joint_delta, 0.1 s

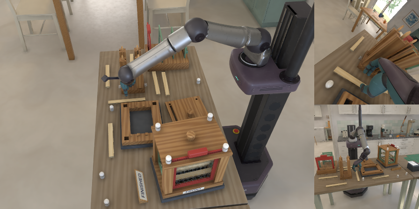R joints -14 70 -10 53 -30 67 113, 694 -13 903, 0 0 -100, 2 -100 0, 32, tips 15 24 124, 23 70 125, 6 70 125, -10 40 66, -21 39 59. Torso joints 761. Base. Camera 643 1077 1915, -7 -69 -72, -99 10 0

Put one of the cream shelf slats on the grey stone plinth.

R499521498494501487509501t500500500i500500500m500500500r500500499l500500500 B500500500
